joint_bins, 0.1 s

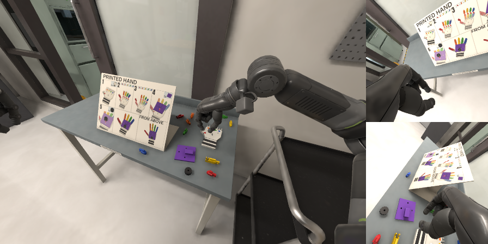R joints 109 62 -75 120 97 -73 13, 431 -182 191, 4 -3 -100, 68 74 0, 5, tips 15 32 124, 16 61 125, 6 44 75, -10 40 66, -21 39 60. L joints 108 69 -64 103 87 -91 25, 479 350 259, 0 -1 -100, -99 16 0, 5, tips 15 -32 125, 15 -61 125, 6 -44 74, -10 -40 66, -21 -40 60. Torso joints 212. Base. Head -14 32. Camera 141 -20 470, 76 -20 -62, -24 -97 3

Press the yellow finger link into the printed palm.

118 130 131 122 143 129 84 14 128 128 128 128 128 128 128 128 128 128 128 128 128 128 128 123 122 129 130 134 134 118 15 128 128 128 128 128 128 128 128 128 128 128 128 128 128 128 128 128 128 128 128 128
